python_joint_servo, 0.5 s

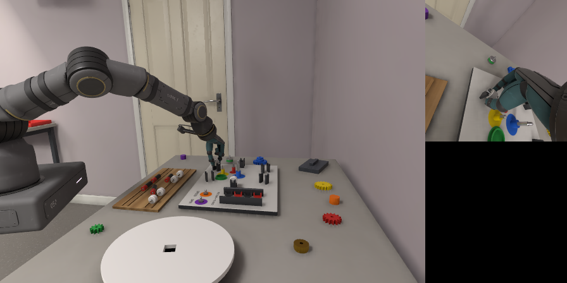R joints 15 63 52 77 -53 27 4, 598 222 45, -1 1 -100, 76 65 -1, 9, tips 13 24 104, 13 53 105, 6 37 53. Torso joints 582. Base. Camera 502 -658 319, 10 97 -22, 99 -11 -5
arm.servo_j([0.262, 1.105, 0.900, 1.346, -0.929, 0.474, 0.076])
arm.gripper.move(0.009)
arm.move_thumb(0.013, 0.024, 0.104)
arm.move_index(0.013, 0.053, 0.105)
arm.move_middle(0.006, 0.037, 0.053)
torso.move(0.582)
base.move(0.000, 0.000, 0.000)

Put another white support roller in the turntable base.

arm.servo_j([0.258, 1.110, 0.894, 1.346, -0.932, 0.467, 0.079])
arm.gripper.move(0.000)
arm.move_thumb(0.014, 0.034, 0.102)
arm.move_index(0.015, 0.045, 0.102)
